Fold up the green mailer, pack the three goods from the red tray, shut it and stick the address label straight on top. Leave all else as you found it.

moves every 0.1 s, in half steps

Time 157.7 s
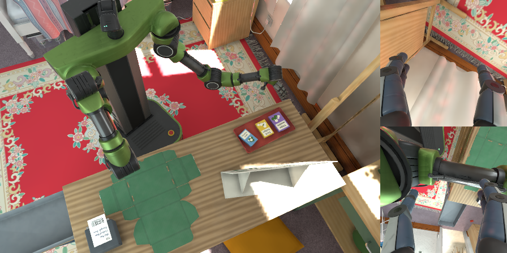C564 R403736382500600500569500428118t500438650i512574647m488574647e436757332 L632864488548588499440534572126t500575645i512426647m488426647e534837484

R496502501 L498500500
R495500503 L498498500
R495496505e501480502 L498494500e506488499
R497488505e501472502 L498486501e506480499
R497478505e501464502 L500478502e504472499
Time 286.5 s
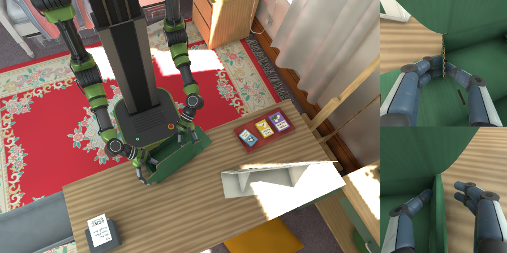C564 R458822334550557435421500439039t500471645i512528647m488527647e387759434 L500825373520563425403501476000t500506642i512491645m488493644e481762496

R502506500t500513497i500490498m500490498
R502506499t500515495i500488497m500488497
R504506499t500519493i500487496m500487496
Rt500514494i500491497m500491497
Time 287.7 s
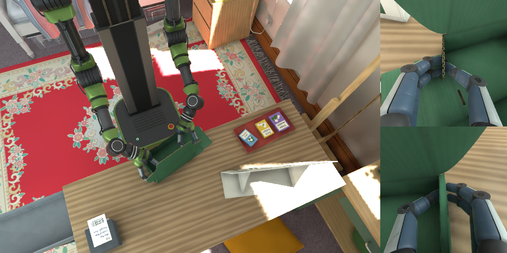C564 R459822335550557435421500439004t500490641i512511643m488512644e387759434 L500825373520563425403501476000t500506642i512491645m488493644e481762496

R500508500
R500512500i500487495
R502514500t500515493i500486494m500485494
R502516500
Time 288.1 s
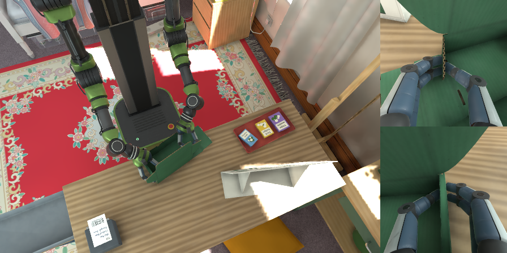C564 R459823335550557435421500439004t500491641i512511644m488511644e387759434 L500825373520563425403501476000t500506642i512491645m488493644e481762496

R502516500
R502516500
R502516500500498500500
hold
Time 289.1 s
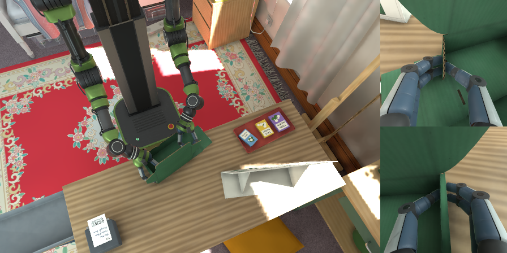C564 R459824335550556435421499439003t500491641i512511644m488511644e387759433 L500825373519562424403502476000t500507643i512491646m488492645e481763496

R501530502 L498506501500500500500t500502500i500498500m500498500
R501532502 Lt500503500i500497500m500497500
R501534502 Lt500503500i500496500m500496500
R500534502 L498498500t500505501i500496500m500495501
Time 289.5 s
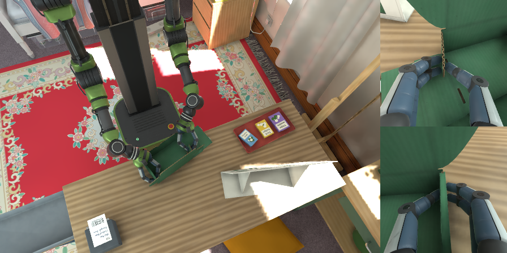C564 R459825335550556435421499439003t500491641i512511644m488511644e388759432 L500825373519562424403502476005t500510643i512488646m488489645e481762496

R500534502 L495480511t500511502i500490500m500490501
L490458524t500511502m500490501
L483444535500496502500i500493501m500492501
L475440537499492504500t500502501i500498501m500498501
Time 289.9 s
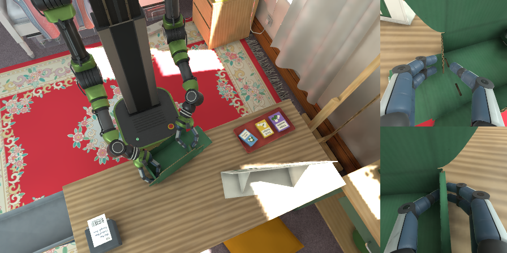C564 R459825335550557435421499439003t500491641i512511644m488511644e388759432 L499819377520562424403501476025t500521645i512479646m488479646e479763502

L456446537500482508500t500494499i500505499m500505499
L441452533502472511500t500498500i500503500m500503500
L422460533503462515500t500495499i500505499m500504499
L412466532502456519500t500488495i500510497m500510497
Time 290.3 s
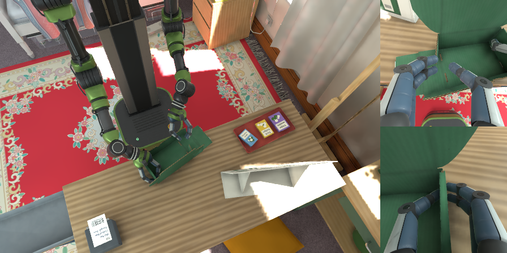C564 R459825335550558435421499439003t500491641i512511644m488511644e388759432 L490810383527565428407496462020t500518645i512482646m488482646e477762513

L408478532502458519500t500498500i500501500m500501500
L407488527500462518500t500504502i500498501m500497501
L407506521499474514500m500495502
L406524515498484510500
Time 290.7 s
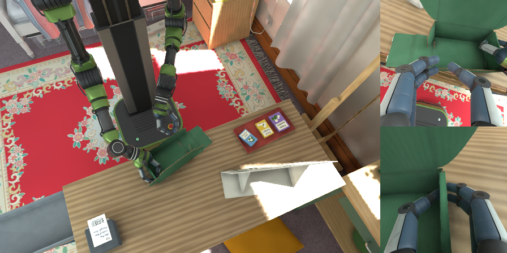C564 R459825335550558435421499439003t500491641i512511644m488511644e388759431 L475807389535568436419488443017t500517645i512483646m488483646e482761518

L415542504
L430552493500496502500t500501500
L453556481
L472556471
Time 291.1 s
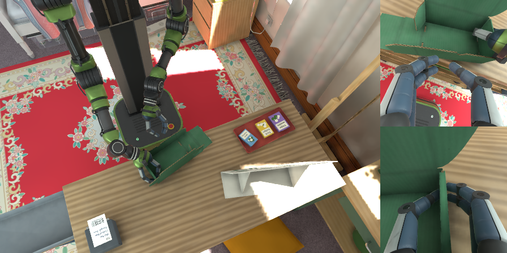C564 R459825335550558435421499439003t500491641i512511644m488511644e388759431 L463814389537568437421486440020t500519645i512483646m488482646e484762513

L486542474
L492526484
hold
L497506497
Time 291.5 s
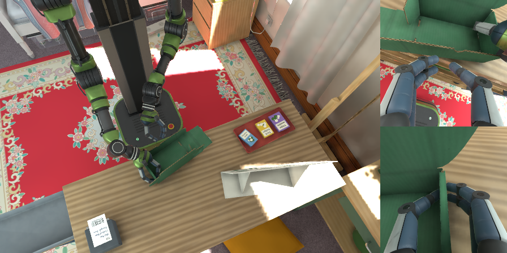C564 R459825335550558435421499439003t500491641i512511644m488511644e388759432 L462819386536568437421486440020t500519645i512483646m488482646e482762509

hold
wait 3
L497506497
L497506495
hold
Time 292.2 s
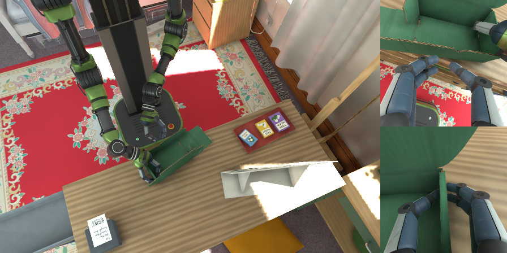C564 R460825334550558435421499439003t500491641i512511644m488511644e388759431 L462820385536568437421486440020t500519645i512483646m488482646e482762509

L497506497
hold
hold
hold
L502504490
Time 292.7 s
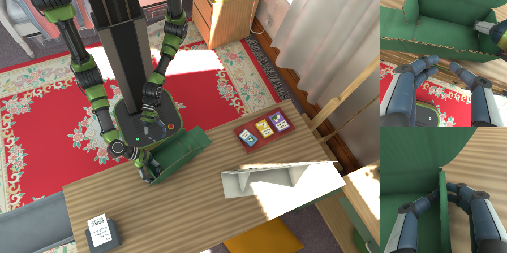C564 R460825334550558435421499438003t500491641i512511644m488511644e388759431 L462820385536568437421486440020t500519645i512483646m488482646e482762509

L508502483
L511502480
L509502481
L508504485
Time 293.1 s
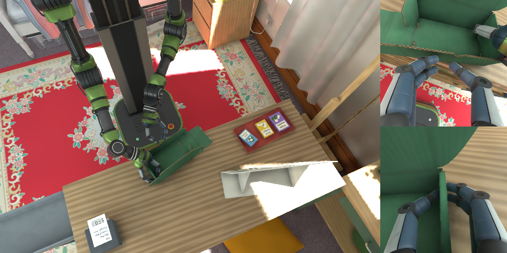C564 R460825334550558435421499438003t500491641i512511644m488511644e388759431 L463820383536568437421486440020t500519645i512483646m488482646e481762507

L505504487
L505504487
R500530502 L505504487i500499501
R500532502
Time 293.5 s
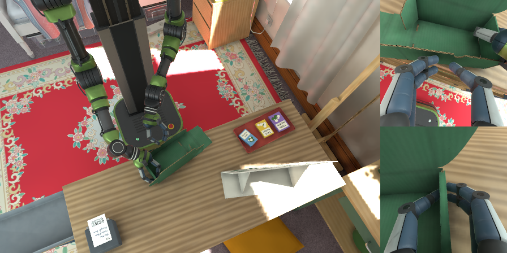C564 R460825334550558435421499439003t500491641i512511644m488511644e388759431 L465819381536568437421486440020t500519645i512483646m488482646e481762506

R500534502
R499536504 Li500499501
R499538504
Li500498501
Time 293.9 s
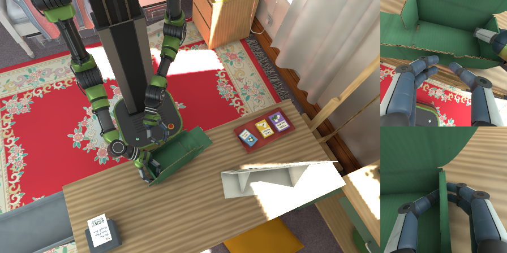C564 R460825334549558435421499439003t500491641i512511644m488511644e388758431 L465819381536568437421486440020t500519645i512483646m488482646e481762506

R499538504
hold
hold
Rt500513494i500488495m500488495
